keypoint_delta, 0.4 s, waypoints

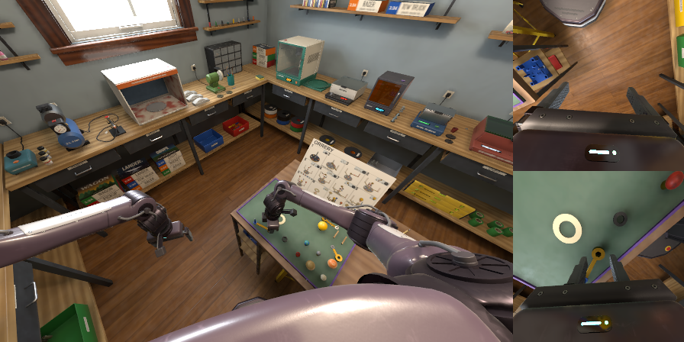R 70 795 350, 0 100 0, 4 0 -100, 42. L -330 715 248, 0 100 0, -97 0 -26, 110. Base. Camera 854, 0 75 66, 100 0 0

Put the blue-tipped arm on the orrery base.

R500537501500500504500500495 L500500500500500500500500500 B500500500
